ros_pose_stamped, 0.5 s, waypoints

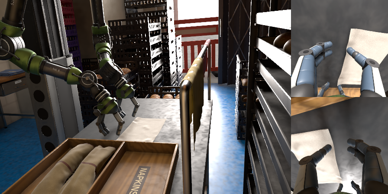R 278 -194 39, 4 -1 -100, -100 9 -4, 39, tips 0 -29 145, 12 27 146, -12 27 147. L 279 6 42, 3 0 -100, 100 4 3, 36, tips 0 28 146, 12 -26 146, -12 -26 146. Base. Camera 716 -1063 470, -29 91 -29, 96 28 -8
right_pose: {position: {x: 0.2777, y: -0.1945, z: 0.0391}, orientation: {x: -0.676, y: 0.737, z: -0.015, w: 0.013}}
right_gripper: {position: 0.0393}
right_thumb: {thumb_x: 0.0000, thumb_y: -0.0291, thumb_z: 0.1453}
right_index: {index_x: 0.0115, index_y: 0.0274, index_z: 0.1463}
right_middle: {middle_x: -0.0115, middle_y: 0.0272, middle_z: 0.1465}
left_pose: {position: {x: 0.2792, y: 0.0060, z: 0.0421}, orientation: {x: 0.693, y: 0.721, z: 0.010, w: 0.014}}
left_gripper: {position: 0.0364}
left_thumb: {thumb_x: 0.0000, thumb_y: 0.0276, thumb_z: 0.1456}
left_index: {index_x: 0.0115, index_y: -0.0261, index_z: 0.1465}
left_middle: {middle_x: -0.0115, middle_y: -0.0258, middle_z: 0.1464}
base: {forward: 0.0000, left: 0.0000, turn_left: 0.000}

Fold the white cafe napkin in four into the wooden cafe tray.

right_pose: {position: {x: 0.3159, y: -0.1605, z: 0.0665}, orientation: {x: -0.449, y: 0.893, z: -0.009, w: 0.013}}
right_gripper: {position: 0.0458}
right_thumb: {thumb_x: 0.0000, thumb_y: -0.0324, thumb_z: 0.1452}
right_index: {index_x: 0.0115, index_y: 0.0312, index_z: 0.1462}
right_middle: {middle_x: -0.0115, middle_y: 0.0310, middle_z: 0.1464}
left_pose: {position: {x: 0.3467, y: 0.0995, z: 0.1606}, orientation: {x: 0.644, y: 0.765, z: 0.014, w: 0.019}}
left_gripper: {position: 0.0401}
left_thumb: {thumb_x: 0.0000, thumb_y: 0.0293, thumb_z: 0.1455}
left_index: {index_x: 0.0115, index_y: -0.0282, index_z: 0.1464}
left_middle: {middle_x: -0.0115, middle_y: -0.0279, middle_z: 0.1463}
base: {forward: -0.0001, left: 0.0000, turn_left: 0.000}
